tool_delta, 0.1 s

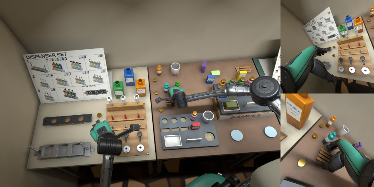R 119 1034 548, 0 100 0, -3 0 100, 42, tips 15 18 124, 23 75 125, 6 75 125, -9 40 60, -21 39 54. L -174 815 271, -1 100 0, 53 1 -85, 96, tips 15 12 123, 21 -106 124, 4 -106 125, -13 -107 122, -28 -104 102. Base. Camera 1056, -5 87 50, 100 6 0

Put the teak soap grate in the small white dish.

R501493484500500500485t501513498i499493499m500493498r500500498l500501498 L500500500
